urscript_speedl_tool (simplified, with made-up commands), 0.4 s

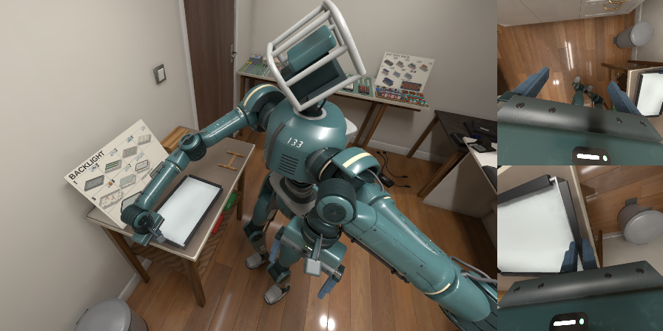R -308 827 442, 8 98 20, -38 21 -90, 11. L 132 498 191, -14 97 -19, -79 1 61, 110. Base. Camera 884, 4 69 72, 100 -5 0

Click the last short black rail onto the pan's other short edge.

right: speedl(in_tool([0.002, -0.011, 0.019, 0.00, 0.00, -0.02]), a=5)
right: rq_move(255)
left: speedl(in_tool([0.000, 0.000, 0.000, 0.00, 0.00, 0.00]), a=5)
left: rq_move(0)
set_base([0.000, 0.000, 0.000])
